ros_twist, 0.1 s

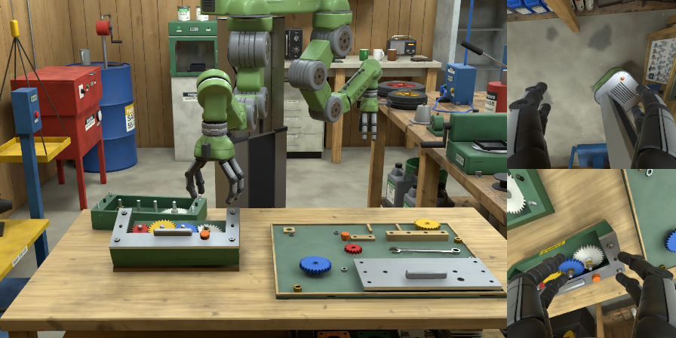R 343 -569 1027, 1 -3 -100, 92 38 -1, 77, tips 18 -47 147, 18 47 147, -18 47 146, -18 -46 147. L 70 467 944, 0 0 -100, 65 -76 0, 126, tips 18 74 147, 18 -74 147, -18 -74 147, -18 74 147. Base. Camera 1312 -1377 1498, -68 66 -31, 70 72 0

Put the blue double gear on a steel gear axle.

right_twist: {linear: {x: 0.216, y: 0.100, z: -0.004}, angular: {x: 0.03, y: 0.01, z: -0.01}}
right_gripper: {position: 0.077}
right_thumb: {thumb_x: 0.000, thumb_y: 0.000, thumb_z: 0.000}
right_index: {index_x: 0.000, index_y: 0.000, index_z: 0.000}
right_middle: {middle_x: 0.000, middle_y: 0.000, middle_z: 0.000}
right_ring: {ring_x: 0.000, ring_y: 0.000, ring_z: 0.000}
left_twist: {linear: {x: 0.000, y: 0.000, z: 0.000}, angular: {x: 0.00, y: 0.00, z: 0.00}}
left_gripper: {position: 0.126}
left_thumb: {thumb_x: 0.000, thumb_y: 0.000, thumb_z: 0.000}
left_index: {index_x: 0.000, index_y: 0.000, index_z: 0.000}
left_middle: {middle_x: 0.000, middle_y: 0.000, middle_z: 0.000}
left_ring: {ring_x: 0.000, ring_y: 0.000, ring_z: 0.000}
cmd_vel: {linear: {x: 0.000, y: 0.000}, angular: {z: 0.00}}
